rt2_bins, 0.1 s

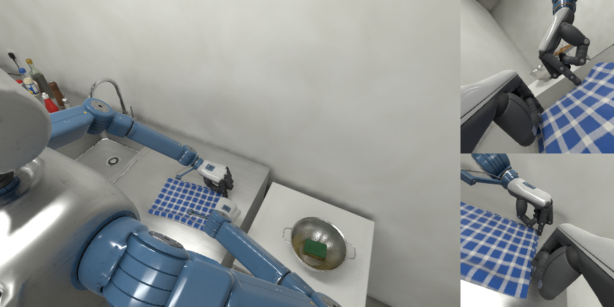R 525 -143 80, 4 22 -97, 100 0 4, 0, tips 30 62 114, 24 72 178, 9 62 106, -14 57 94, -31 55 85. L 662 -113 77, -1 -50 -86, 0 86 -50, 0, tips 30 -63 114, 24 -68 177, 9 -62 105, -15 -58 94, -31 -55 85. Camera -10 -437 1149, 63 29 -72, 45 -89 3

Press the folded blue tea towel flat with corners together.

0 128 128 128 128 128 128 255 128 128 128 128 127 128 128 128 128 128 128 128 128 128 128 128 128 128 128 128 128 254 128 128 128 128 128 128 128 128 128 128 128 128 128 128 128
